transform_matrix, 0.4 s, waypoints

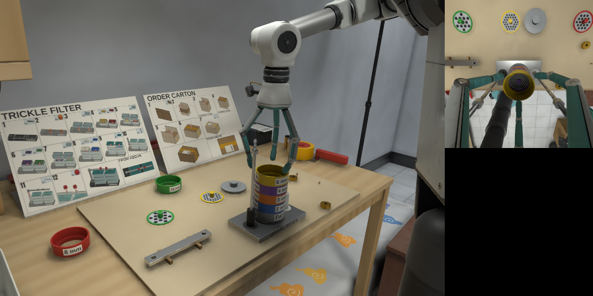R 266 -372 997, 0 0 -100, -90 -43 0, 80, tips 0 -46 199, 41 23 199, -41 24 200. Base. Camera 209 391 1301, 22 -92 -33, -97 -24 2
matrix: 0.430 -0.903 0.001 0.266 -0.903 -0.430 0.002 -0.372 -0.002 -0.002 -1.000 0.997; gripper: 0.080; thumb: 0.000 -0.046 0.199; index: 0.041 0.023 0.199; middle: -0.041 0.024 0.200
base: 0.000 0.000 0.000

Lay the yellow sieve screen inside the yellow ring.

matrix: 0.430 -0.903 -0.001 0.355 -0.903 -0.430 0.004 -0.425 -0.004 0.000 -1.000 0.990; gripper: 0.044; thumb: 0.000 -0.026 0.199; index: 0.024 0.014 0.199; middle: -0.023 0.014 0.200
